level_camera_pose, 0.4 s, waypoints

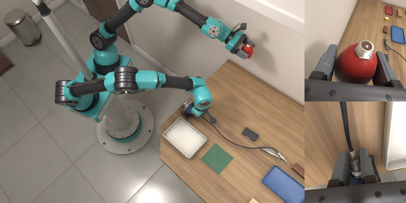R 44 1333 611, -9 100 -3, -71 -9 -69, 19. L 296 1068 811, 75 35 -56, -60 1 -80, 60. Camera 1396, -14 87 47, 99 16 0
R511833403491600497429491431019 L574767453575535444440501420060

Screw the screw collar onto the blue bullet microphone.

R511833403452577459444437446012 L574767453575535444440501420050
